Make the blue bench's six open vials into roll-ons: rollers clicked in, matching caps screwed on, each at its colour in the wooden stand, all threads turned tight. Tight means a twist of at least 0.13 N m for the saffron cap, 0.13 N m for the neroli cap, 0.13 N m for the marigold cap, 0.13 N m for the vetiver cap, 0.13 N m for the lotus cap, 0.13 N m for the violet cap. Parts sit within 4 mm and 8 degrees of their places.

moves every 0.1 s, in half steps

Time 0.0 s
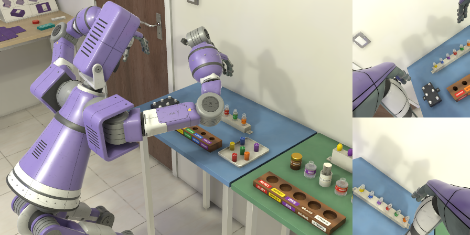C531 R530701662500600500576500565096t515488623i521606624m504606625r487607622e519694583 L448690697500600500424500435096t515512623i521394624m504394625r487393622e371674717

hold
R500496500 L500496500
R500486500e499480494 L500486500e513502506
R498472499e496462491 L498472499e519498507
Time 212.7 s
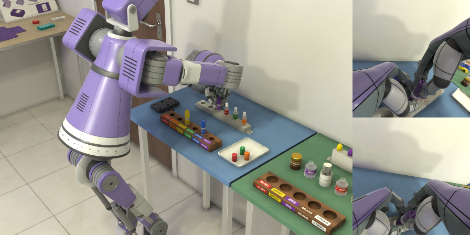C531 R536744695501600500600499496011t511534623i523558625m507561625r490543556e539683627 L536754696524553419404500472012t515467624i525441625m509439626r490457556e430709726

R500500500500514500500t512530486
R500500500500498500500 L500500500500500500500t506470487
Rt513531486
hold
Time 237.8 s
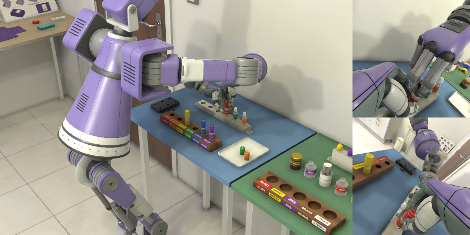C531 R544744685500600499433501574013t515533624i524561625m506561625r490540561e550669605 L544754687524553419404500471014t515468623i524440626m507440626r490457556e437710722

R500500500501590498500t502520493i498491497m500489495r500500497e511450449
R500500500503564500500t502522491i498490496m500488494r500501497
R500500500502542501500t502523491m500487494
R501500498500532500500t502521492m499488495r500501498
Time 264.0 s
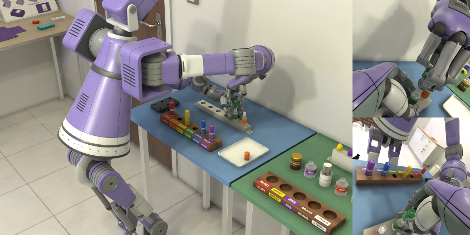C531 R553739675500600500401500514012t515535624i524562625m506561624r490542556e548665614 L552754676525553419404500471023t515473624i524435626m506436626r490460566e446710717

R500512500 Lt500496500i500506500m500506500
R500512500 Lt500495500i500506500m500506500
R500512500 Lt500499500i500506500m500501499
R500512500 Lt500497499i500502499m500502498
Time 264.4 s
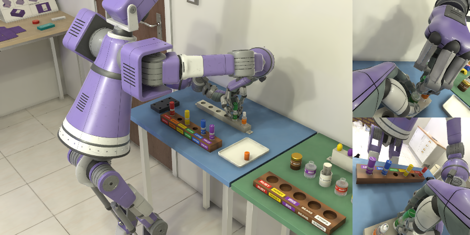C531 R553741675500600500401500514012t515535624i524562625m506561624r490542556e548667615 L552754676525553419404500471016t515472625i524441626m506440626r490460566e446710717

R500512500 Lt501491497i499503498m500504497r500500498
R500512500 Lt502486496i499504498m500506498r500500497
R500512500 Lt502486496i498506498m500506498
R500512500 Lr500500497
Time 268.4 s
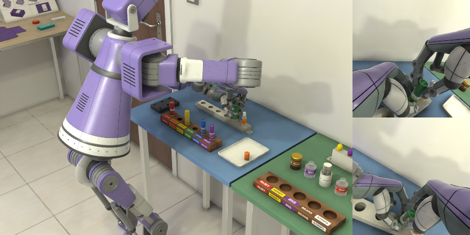C531 R552744675500600501590500543011t515534624i524561625m506561625r490543555e551667596 L552754676525553419404500471014t515470624i523441626m506440626r490456555e446710717

R500502503498612499500e485526597
R500502503498610499500e480520594
R500500503498604499500
R499500502497594500500e477524566
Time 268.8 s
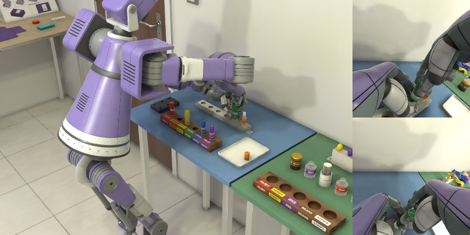C531 R552744675501600501595500468011t515534624i524561625m506560624r490543555e547672614 L552754676525553419404500471014t515469624i523440626m506440626r490456555e446710717

R500502500499566502500
R500500500500534500500
hold
hold
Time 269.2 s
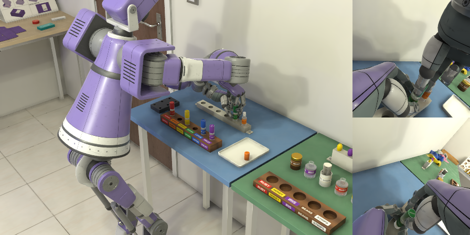C531 R552744675500600500580500441011t515534624i524561625m506561624r490543555e545675620 L552754676524553419404500471014t515469624i523440626m506440626r490456555e446710717

hold
Rt503512496i499493498m500495498
R500498500500496500500t500501500i500499500m500499500
R500498500500492500500t500499500i500501500m500501500
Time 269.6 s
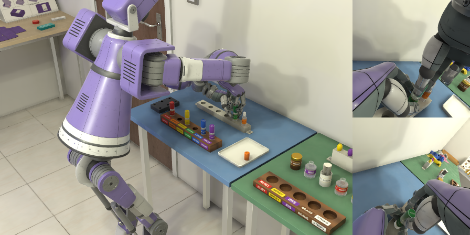C531 R552744675500600500581500442013t515533624i525561625m506561625r490543555e545675620 L552754676524553419404500471014t515469624i523441626m506440626r490456555e446710717

R500498500500484500500t500499500i500502500m500502500
R498500499500468500500t500499500i500502500m500502500
R500500497500450500500t500498500i500502500m500503500e513480469
R501500498500424500500
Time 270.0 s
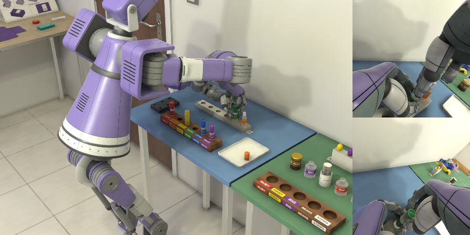C531 R552744675500600500592500461018t515531625i525564625m506563625r490543555e547673616 L552754676525553419404500471014t515469624i523440626m506440626r490456555e446710717

R501498498500404500500m500501500e522466432
R500502497500394500500i500499500m500499500
R498500499500392500500t500499500m500499500r500499503e515468412
R498500499500390500500i499500500m500501500r500498505
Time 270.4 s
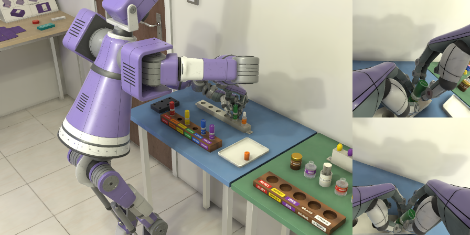C531 R552744675501600500595500531019t515530624i525564625m506564625r490543556e550667601 L552754676525553419404500471014t515470624i523441626m506440626r490456555e446710717

R501498498500392500500m500501500r500499505e505468419
R501502498499392502500i499501500r500499505
R501500498500396503500i500501500r500499504e500458459
R503498500502426501500
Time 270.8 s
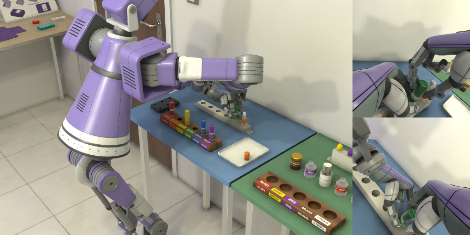C531 R552744674501600499546501589021t515529624i524565625m506565625r490541563e551659588 L552754676525553419404500471014t515470624i523441626m506440626r490456555e446710717

R504496501502458501500r500499502
R502498501502474501500
R502500501502478501500
R500502500500480500500r500500501
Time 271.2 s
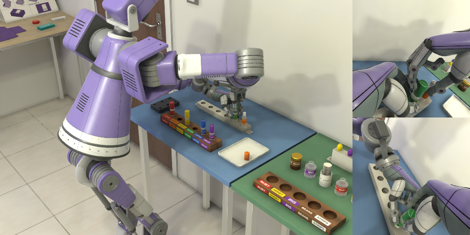C531 R552744674500600500523500597021t515529624i524565625m506565625r490540564e551655588 L552754676525553419404500471014t515470624i523441626m506440626r490456555e446710717

R500500500500478500500
R497500500499478502500r500500501
R500500500499478502500r500500501
R501500498500478500500e492460538
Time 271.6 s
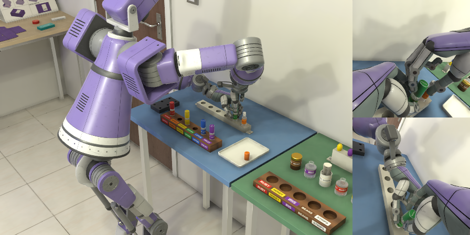C531 R552744674500600500508500600021t515529624i524565625m506565625r490540565e550647594 L552754676525553419404500471014t515470624i523441626m506440626r490456555e446710717

R504500501500478497500
R502500501498472499500
R499502502499466502500
R500500497500464503500e505584453
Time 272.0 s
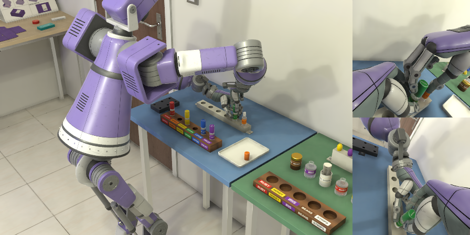C531 R552744675501600499489501599021t515529624i524565625m506565625r490540566e551653591 L552754676525553419404500471014t515470624i523441626m506440626r490456555e446710717

R501498498500462500500
R501500498501462498500e499556486
R502500501501452498500e497558500
R501502498500428500500
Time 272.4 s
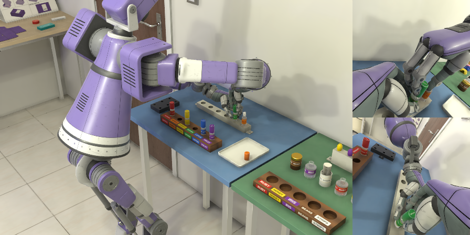C531 R553744674501600500461501592021t515529624i524565625m506565625r490540566e551666588 L552754676525553419404500471014t515470624i523441626m506440626r490456555e446710717

R500500503500404500500
R499500504500390500500
R499500504500394500500e489516605
R499500502500406500500
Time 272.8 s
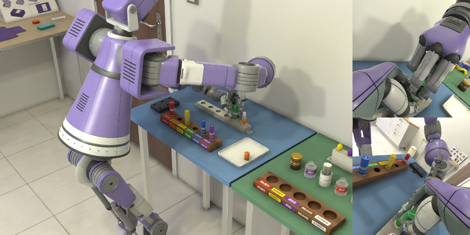C531 R553744675500600501411500545021t515529624i524565625m506565625r490540566e549673603 L552754676525553419404500471014t515470624i523441626m506440626r490456555e446710717

R500498500498430499500
R500500500497464497500
hold
hold
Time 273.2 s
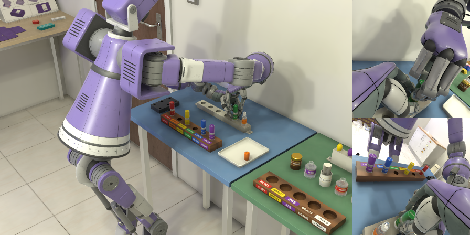C531 R553744675500600500401500514021t515529624i524565625m506565625r490540566e547674613 L552754676525553419404500471014t515470624i523441626m506440626r490456555e446710717

R501500498500500500500
R500500500
hold
Rt500505500i500496500m500496500
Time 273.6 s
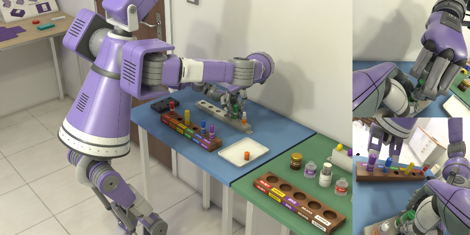C531 R553744675500600500401500514021t515529624i524565625m506565625r490540566e547674613 L552754676525553419404500471014t515470624i523441626m506440626r490456555e446710717

hold
R501500498t500505500i500496500m500496500
Rt501503499i500499500m500499500
Rt502513496i499495499m500495498r500500498
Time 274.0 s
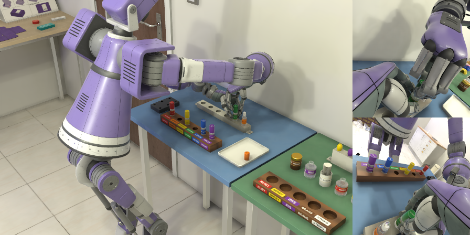C531 R553744675500600500401500514015t515532625i524562625m506562625r490540566e547674613 L552754676525553419404500471014t515470624i523441626m506440626r490456555e446710717

Rt503522492i498491497m500491496r500500497
Rt503524490i498489495m499489494
Rt502524490i498487495m499487494r500500497
R500500500500508500500r500500497
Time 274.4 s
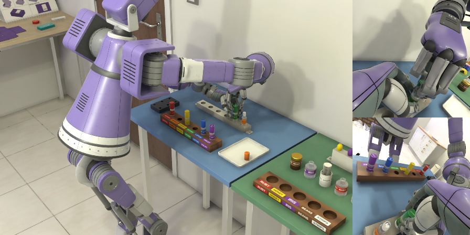C531 R553744675500600500401500514011t515535624i524561625m506561625r490540563e547674613 L552754676525553419404500471014t515470624i523441626m506440626r490456555e446710717

R499500502500530500500t502523491m500488495
R500500500500558500500r500500497e514492442
R501500498500584500500
R501502498500602500500r500501497
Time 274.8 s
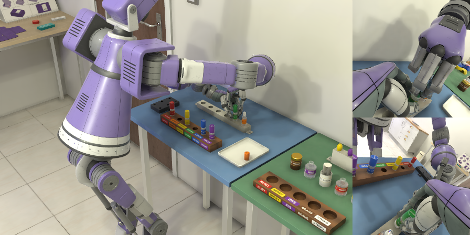C531 R553744675501600499413501548011t514535624i524561625m506562625r490540559e549673603 L552754676525553419404500471014t514470624i523441626m506440626r490456555e446710717

R500502497500610500500e509474401
R500500497503602500500
R498500499503582500500t504523491r500501499
R500500500503562500500e501454480
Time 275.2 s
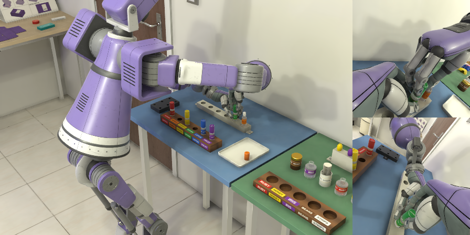C531 R553744674501600499464501593011t514535624i524561625m506561625r490542557e551667587 L552754676525553419404500471014t514469624i523441626m506440626r490456555e446710717

R500500500500552500500
R501500498500550500500r499501499
R498502499499550502500e501480498
R498500499502550501500
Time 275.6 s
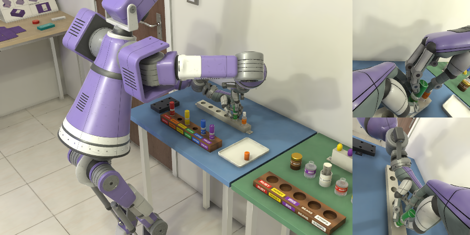C531 R552744674500600499500501600011t515535624i524561625m506561625r489543556e551658587 L552754676524553419404500471014t515470624i523441626m506440626r490456555e446710717

R500502500500550500500
R500500500500550500500
R500502500500562500500
R500502500501584498500e498544509
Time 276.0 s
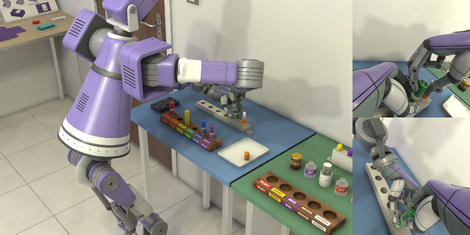C531 R552744674500600499536501593011t515535624i524561625m506561625r489543556e551664584 L552754676524553419404500471014t515470624i523441626m507440626r490456555e446710717

R502500501501600498500
R500500503501608498500
R500502503500612500500e497534580
R500500503500612500500
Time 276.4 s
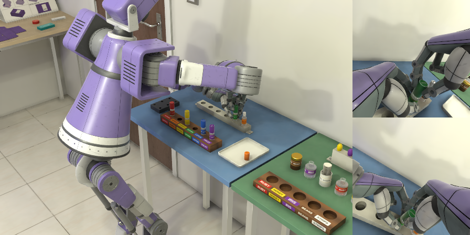C531 R552744675500600500590500544011t515535624i524561625m506561625r489543556e550672594 L552754676524553419404500471014t515469624i523441626m507440626r490456555e446710717

R502500501498610499500e485528597
R499502502498612499500
R499500502498606499500
R499502502497594500500e475526572
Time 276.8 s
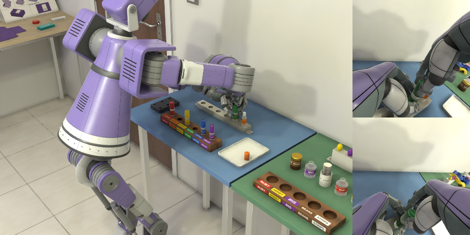C531 R552744675500600501595500469011t515535624i524561625m506561625r489543556e546679611 L552754676524553419404500471014t515469624i523440626m507440626r490456555e446710717

R500502500497570500500e483506553
R500500500498536499500
hold
hold
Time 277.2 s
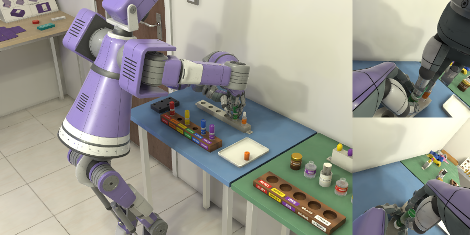C531 R552744675500600500581499441011t515535624i524561625m506561625r489543556e544680619 L552754676524553419404500471014t515469624i523440626m507440626r490456555e446710717

Rt503519493i498490497m499490496
R502500501500496500500t501507498i499496499m500496499
R502500501500492500500t500499500i500501500m500501500
R501500498500486500500t500499500i500501500
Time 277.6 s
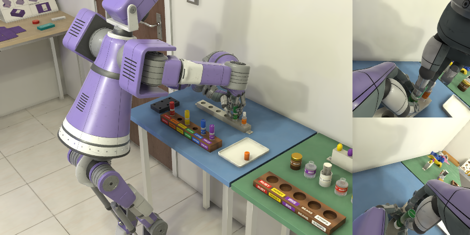C531 R552744675500600500582499443013t514533624i524561625m506562625r489543556e544680618 L552754676525553419404500471014t515469624i523440626m507440626r490456555e446710717

R500500497500468500500t500499500i500502500m500502500
R498500499500448500500t500499500i500502500m500502500
R500500500500422500500t500498500i500503500m500503500e520472447
R500500500500400500500i500502500m500501500
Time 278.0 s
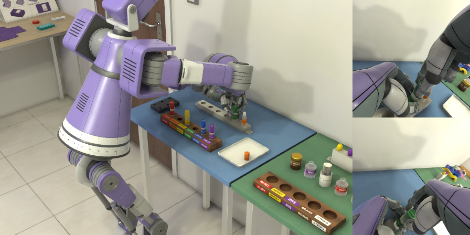C531 R552744675501600500597499475018t515531624i524564625m506564625r489543556e547677612 L552754676525553419404500471014t515469624i523440626m506440626r490456555e446710717

R501500498500390503500i500499500
R500502497500388503500i500499500e518466406
R500500497502386501500t500499500r500499504
R498498499500388500500e506464417
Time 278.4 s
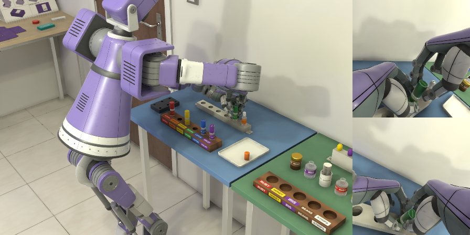C531 R552745675500600499586500550019t515530624i524564625m506565625r489543556e550670594 L552754676525553419404500471014t515469624i523441626m506440626r490456555e446710717

R501498498500388500500i500501500r501498506
R500500500500392503500t500499500e500454462
R503500500503414503500m500501500r500499504
R503496503503438503500
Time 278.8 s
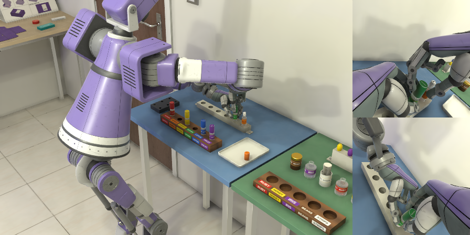C531 R552745674500600499531501595021t514529624i524565625m506565625r490541563e551662585 L552754676525553419404500471014t515470624i523441626m506440626r490456555e446710717

R502498501502452501500r500500501
R502498501500456500500
R503500500500456500500i499500500r500500501e500490513
R503500503500452500500r500500502e499532494
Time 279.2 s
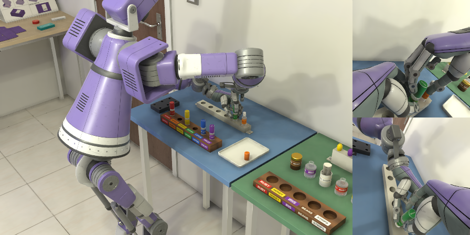C531 R552744674500600499499501600022t514529624i524565625m506566625r490541564e551656588 L552754676525553419404500471014t515470624i523441626m506440626r490456555e446710717

R502500501500448500500e499562486
R498502499500444500500e496568492
R500500500500442500500e496562505
R500500500500426500500
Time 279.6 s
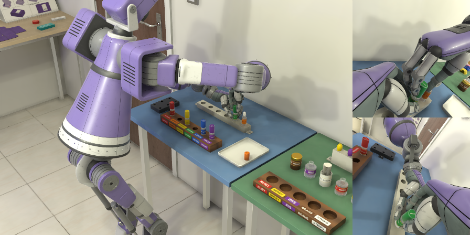C531 R553744675500600499461501592022t514529624i523565625m506566625r490541566e550668587 L552754676525553419404500471014t515470624i523441626m506440626r490456555e446710717

R500500500500406500500
R500498503502404501500
R500500503500414500500
R499500502500446500500
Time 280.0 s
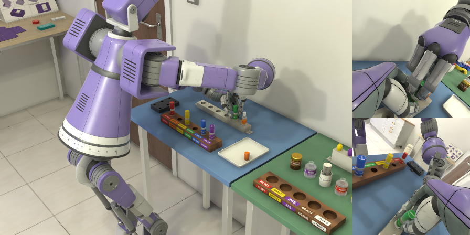C531 R553744675500600500414500551022t514529624i523565625m506566625r490541566e549675601 L552754676525553419404500471014t515470624i523441626m506440625r490456555e446710717

R500500500498478499500
hold
hold
Rt501501500i500499500m500499500
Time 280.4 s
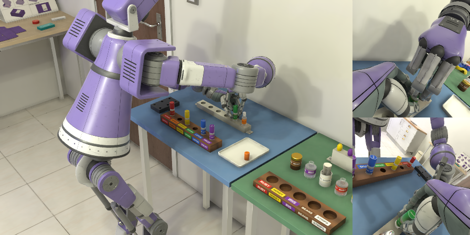C531 R553744675500600500410500543022t514529624i523565625m506566625r490541566e549676604 L552754676525553419404500471014t515470624i523441626m506440626r490456555e446710717

Rt501505500i500496500m500495500
R502500501
Rt500504500i500496500m500495500
Rt500506498i500498499m500498499
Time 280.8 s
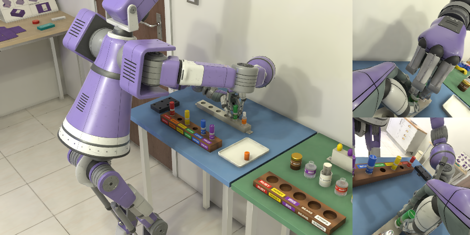C531 R553744675500600500410500543015t515532625i524562625m506562626r490541566e549676604 L552754676525553419404500471014t515470624i523441626m506440626r490456555e446710717

Rt501515495i499493498m500494497r500500497
Rt502524491i498489496m499490495
Rt502523491r500500497
R500500500500502500500t502523491i498487496m499488495r500500497
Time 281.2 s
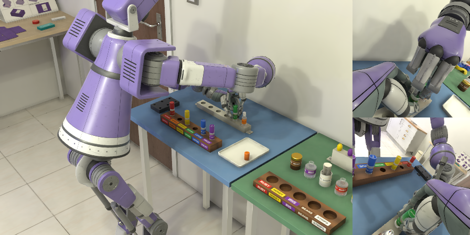C531 R553744675500600500410500543012t515535624i524562625m506561625r490541563e549676604 L552754676525553419404500471014t515470624i523441626m506440626r490456555e446710717

R500500500500518500500e504490483
R501500498500542500500r500500497
R501500498500566500500r500501497
R501500498501584498500
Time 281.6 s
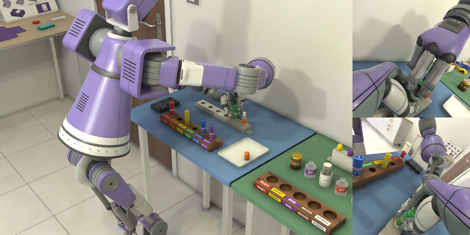C531 R553744675500600499424501565011t515534624i524561625m506561625r490541559e550674597 L552754676525553419404500471014t515469624i523441626m507440626r490456555e446710717

R503500497501590498500r500501497e503472427
R500502497501590498500
R500500497500582500500e504448467
R498502499502568501500r500501499
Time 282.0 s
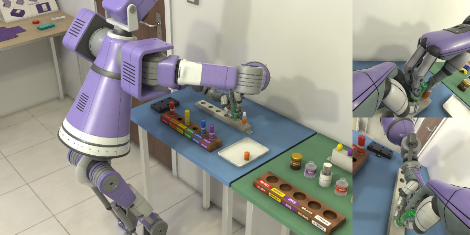C531 R553744674501600499476501597011t515534624i524561625m506561625r490542556e550666585 L552754676524553419404500471014t515469624i523440626m507440626r490456555e446710717

R500500497502558501500 Lt502491498i500507498
R498500499500556500500e497506485 Lt502489497i499508497m499507497
R497502500500564500500e493542474 Lt502491498i499507498m499506498
R502502501500572500500 Li499505498
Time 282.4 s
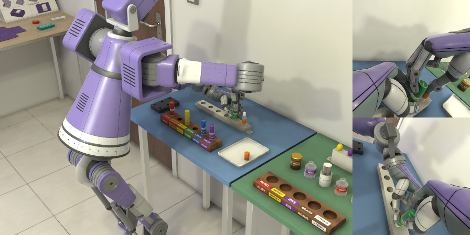C531 R552744674500600499517501598011t514534624i524561625m506561625r490543556e550666582 L552754676524553419404500471014t515470624i524441626m506440626r490456555e446710717

R503500500501576498500 Lt502492498m500505498
R503500500501578498500
R503500500501560498500 Lt501492498m500505498
R502498501501528498500
